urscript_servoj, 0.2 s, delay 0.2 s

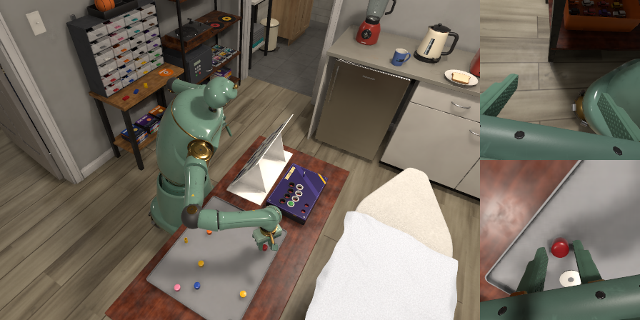R joints 100 89 -74 99 -127 112 -147, 491 -534 753, 0 0 -100, -87 -50 0, 36. L joints -63 28 31 129 109 -39 -78, 209 352 558, 49 -42 -77, -65 -76 0, 110. Torso joints 81. Base. Camera 403 -1207 1930, -4 71 -71, 100 8 3
servoj([1.7384, 1.5501, -1.2881, 1.7205, -2.2105, 1.9505, -2.5623]) # right
rq_move(172) # right
servoj([-1.0970, 0.4902, 0.5437, 2.2459, 1.9059, -0.6755, -1.3696]) # left
rq_move(0) # left
set_torso([0.081])
set_base([0.000, 0.000, 0.0000])

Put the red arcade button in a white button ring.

servoj([1.7271, 1.5508, -1.2941, 1.7188, -2.2003, 1.9245, -2.5509]) # right
set_base([0.000, 0.000, 0.0003])
